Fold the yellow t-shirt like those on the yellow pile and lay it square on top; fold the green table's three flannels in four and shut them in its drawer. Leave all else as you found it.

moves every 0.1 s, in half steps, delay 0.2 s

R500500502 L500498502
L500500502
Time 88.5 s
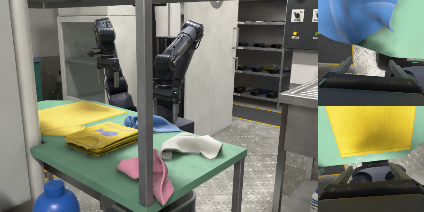C515 R439579627500600500428500569110e423514704 L505605581500600500428500569110e538517646

hold
Re500490500 Le497490496
Re500484498 Le497482493
Re500480498 Le496480491
Re500480498 Le496478491
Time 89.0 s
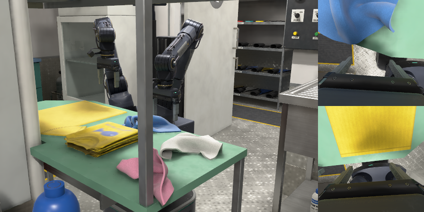C515 R439579627500600500428500569110e423512703 L505605581500600500428500569110e538515645

Re499476496 Le496474489
Re499472496 Le495470485
Re501468494 Le493466483
R498502502e501466494 Le492462479
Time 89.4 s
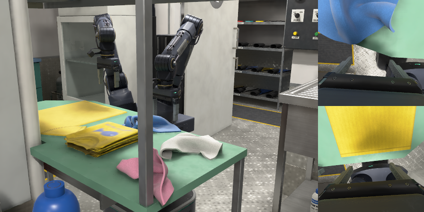C515 R439579627500600500428500569110e423507703 L505605581500600500428500569110e537509642

Re500464492 L500500502e492460477
Re500462490 Le489458474
Re500462490 Le488458472
Re502462487 Le488460470
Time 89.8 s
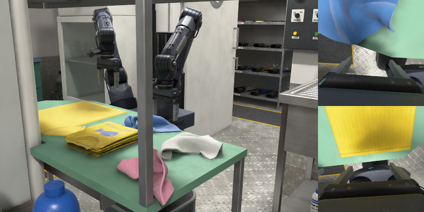C515 R439579627500600500428500569110e423501701 L505605581500600500428500569110e536503638

Re502462487 Le488460468
Re501462485 Le488462468
R500498502e501462485 Le489464465
Re503462483 Le487464464
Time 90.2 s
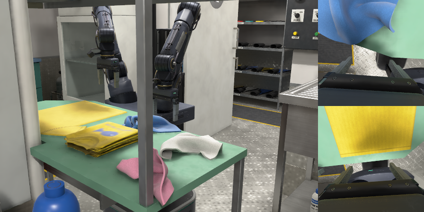C515 R439580627500600500428500569110e424490698 L505605581500600500428500569110e532492630

Re503462483 Le486464462
Re502464481 Le486466462
Re502464481 Le486468460
Re502464479 Le486470458
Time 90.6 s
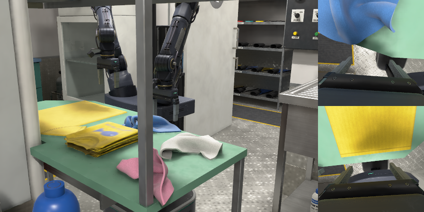C515 R439579627500600500428500569110e424482694 L505606581500600500428500569110e529484622

Re502464479 Le486470458
Re504466477 Le485472456
Re504466477 Le484474458
Re502472481 Le487480466
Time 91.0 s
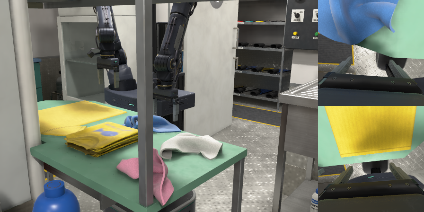C515 R439579627500600500428500569110e425476690 L505605581500600500428500569110e527479615

Re502480487 L498496502e491486475
R500496502e502484489 Le492488481
Re500486492
hold
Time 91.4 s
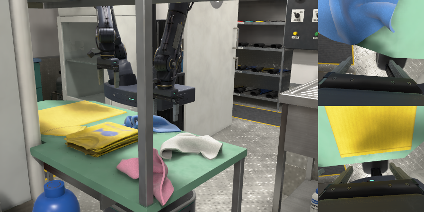C515 R439580627500600500428500569110e425471686 L505605581500600500428500569110e524475606

hold
L501496504
hold
hold
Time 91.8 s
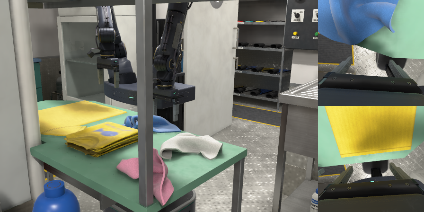C515 R439579627500600500428500569110e425469684 L505605581500600500428500569110e523474604

hold
R499498504 E492501
E474504
E454506
E449507
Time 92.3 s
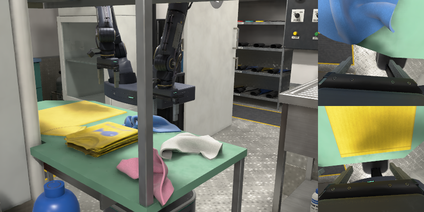C515 R439579627500600500428500569110e425469684 L505605581500600500428500569110e523474605

E463505
hold
hold
hold
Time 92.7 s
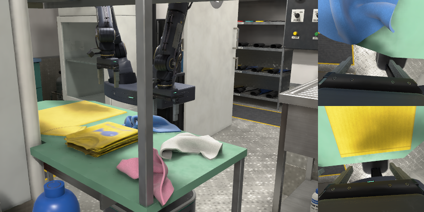C515 R439579627500600500428500569110e425469685 L505605581500600500428500569110e523474605

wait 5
R501496502
Re500510511 Le507506517
Re499520518 L499496503e513512531
R500498504e496524521 Le515516539
